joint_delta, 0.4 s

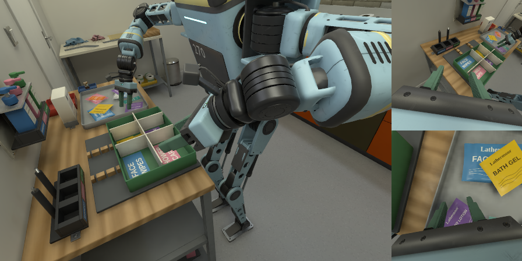R joints 104 70 -122 120 -122 42 31, 415 -313 859, 32 20 -93, 52 -85 0, 47. L joints 108 110 -93 132 -59 42 -40, 359 364 1096, 56 -61 -57, -73 -68 2, 60. Torso joints 482. Base. Camera 440 701 1352, -29 -75 -59, -90 42 -9

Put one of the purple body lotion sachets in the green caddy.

R459481510474469479519500 L500499499499500500499500 B500500500
